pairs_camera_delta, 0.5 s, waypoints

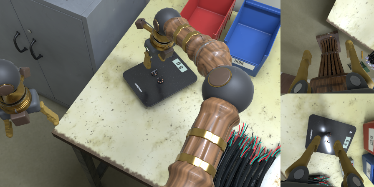R 47 -109 988, -11 36 92, 84 -45 28, 40. L -274 80 781, 0 53 85, 96 -25 16, 100. Camera 897, 0 -53 -85

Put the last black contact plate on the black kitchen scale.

R: position x=-2 y=+9 z=-63 rotation rx=-0.3 ry=+0.1 rz=+0.0 | L: position x=+0 y=+0 z=+0 rotation rx=+0.2 ry=+0.0 rz=+0.0
